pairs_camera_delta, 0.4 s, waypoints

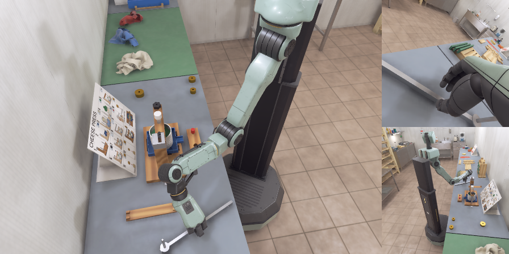R 17 386 1070, 4 66 75, 54 62 -57, 30, tips 19 32 149, 30 81 151, 8 81 150, -13 48 80. Base. Camera 1969, -3 -66 -75

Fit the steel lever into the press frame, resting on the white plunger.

position x=+1 y=+23 z=+28 rotation rx=+0.4 ry=-1.2 rz=-0.6 grip=+1 thumb thumb_x=+0 thumb_y=+0 thumb_z=+0 index index_x=+0 index_y=+0 index_z=+0 middle middle_x=+0 middle_y=+0 middle_z=+0 ring ring_x=+0 ring_y=+0 ring_z=+0 | base forward=+0 left=+0 turn_left=+0.0
